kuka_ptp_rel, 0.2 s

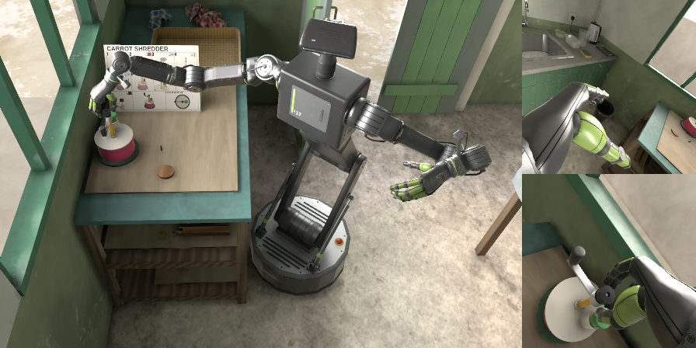R joints 45 58 12 53 39 -81 -15, 469 -704 244, -1 1 -100, 91 -41 -1, 40, tips 15 19 124, 23 74 125, 6 74 126, -10 40 64, -22 40 58. L joints -46 57 97 111 132 -90 37, 232 414 457, 12 -86 -50, -99 -14 1, 96, tips 15 12 123, 21 -106 124, 4 -106 125, -13 -107 122, -28 -104 102. Torso joints 454. Base. Camera 1261 615 1575, -53 -37 -77, -60 80 3

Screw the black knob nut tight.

R: PTP_REL {A1 6.69, A2 0.78, A3 -2.51, A4 -8.80, A5 5.20, A6 -1.07, A7 -16.28}
R: GRIP(40.3)
R: SET_ring({ring_x 0.1, ring_y 0.1, ring_z 1.4})
R: SET_little({little_x 0.5, little_y 0.2, little_z 1.3})
